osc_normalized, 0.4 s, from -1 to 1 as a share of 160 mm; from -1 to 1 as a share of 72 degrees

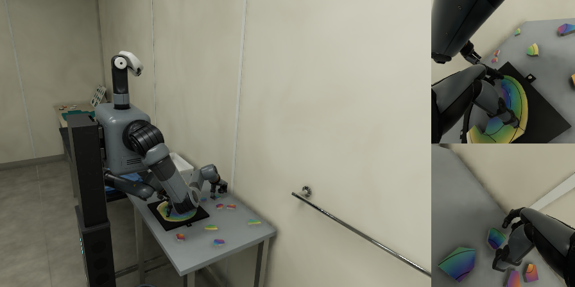R 551 4 22, 0 0 -100, 94 35 1, 32, tips 17 13 110, 27 80 111, 6 44 75, -13 41 67. L 274 -62 42, 7 -1 -100, -99 8 -7, 66, tips 18 8 123, 29 -106 123, 6 -43 74, -13 -40 66. Base. Camera -241 -1179 854, 51 79 -34, 85 -53 4

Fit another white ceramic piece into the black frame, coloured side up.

[-0.001, -0.001, -0.024, 0.000, 0.000, 0.000, 0.33, 0.000, 0.000, 0.000, 0.000, 0.000, 0.000, 0.000, 0.000, 0.000, 0.000, 0.000, 0.000, 0.000, 0.000, 0.000, 0.000, 0.000, 0.000, -0.47, 0.000, 0.000, 0.000, 0.000, 0.000, 0.000, 0.000, 0.000, 0.000, 0.000, 0.000, 0.000, 0.000, 0.000, 0.000]
